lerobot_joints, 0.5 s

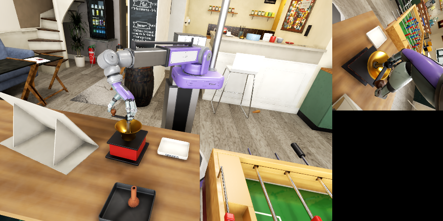R joints 51 93 197 31 -94 -127, 541 -475 208, 22 -27 -94, 33 92 -18, 88, tips 14 -7 122, 21 98 121, 4 96 123, -12 92 119, -28 91 104. Torso joints 710. Base. Camera 1230 -431 612, -85 19 -48, 16 98 10
{"j1.pos": 51.3, "j2.pos": 92.7, "j3.pos": 196.5, "j4.pos": 30.6, "j5.pos": -94.1, "j6.pos": -126.7, "grip.pos": 95, "thumb_x.pos": 14.5, "thumb_y.pos": -6.8, "thumb_z.pos": 122.5, "index_x.pos": 21.0, "index_y.pos": 97.5, "index_z.pos": 120.9, "middle_x.pos": 3.7, "middle_y.pos": 95.6, "middle_z.pos": 123.1, "ring_x.pos": -12.1, "ring_y.pos": 91.6, "ring_z.pos": 119.4, "little_x.pos": -28.3, "little_y.pos": 91.1, "little_z.pos": 103.6, "t1.pos": 709.5, "forward.pos": 0.0, "left.pos": 0.0, "turn_left.pos": 0.0}

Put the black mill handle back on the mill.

{"j1.pos": 51.2, "j2.pos": 91.5, "j3.pos": 195.0, "j4.pos": 30.5, "j5.pos": -93.0, "j6.pos": -127.2, "grip.pos": 96, "thumb_x.pos": 14.5, "thumb_y.pos": -8.1, "thumb_z.pos": 122.4, "index_x.pos": 21.0, "index_y.pos": 98.6, "index_z.pos": 120.9, "middle_x.pos": 3.7, "middle_y.pos": 96.6, "middle_z.pos": 123.1, "ring_x.pos": -12.1, "ring_y.pos": 92.6, "ring_z.pos": 119.4, "little_x.pos": -28.3, "little_y.pos": 92.1, "little_z.pos": 103.6, "t1.pos": 709.5, "forward.pos": 0.0, "left.pos": 0.0, "turn_left.pos": 0.0}
